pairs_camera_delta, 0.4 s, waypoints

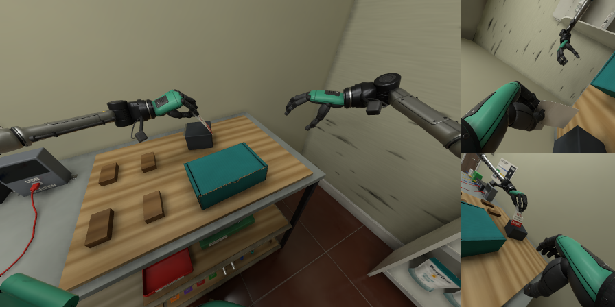R 238 -121 541, -40 52 75, -79 -62 0, 75, tips 15 2 124, 21 91 126, 4 91 125, -13 92 122, -27 92 108. L -133 -148 564, 56 10 82, -70 60 40, 0, tips 15 -41 123, 21 -51 125, 2 -49 125, -12 -43 119, -28 -49 110. Base. Head 13 32. Camera 1270, -4 -75 -66

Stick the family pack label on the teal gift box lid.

R: position x=+0 y=+0 z=+0 grip=-1 thumb thumb_x=+0 thumb_y=-1 thumb_z=+0 index index_x=+0 index_y=-1 index_z=-1 middle middle_x=+0 middle_y=+0 middle_z=+0 ring ring_x=+0 ring_y=+0 ring_z=+0 little little_x=+0 little_y=+1 little_z=+0 | L: position x=+58 y=+42 z=-45 rotation rx=-0.2 ry=-4.1 rz=-3.4 thumb thumb_x=+3 thumb_y=-29 thumb_z=-15 index index_x=-2 index_y=+19 index_z=-9 middle middle_x=+3 middle_y=+10 middle_z=-6 ring ring_x=+0 ring_y=+0 ring_z=+0 little little_x=+0 little_y=+0 little_z=+0 | base forward=+0 left=+0 turn_left=+0.0
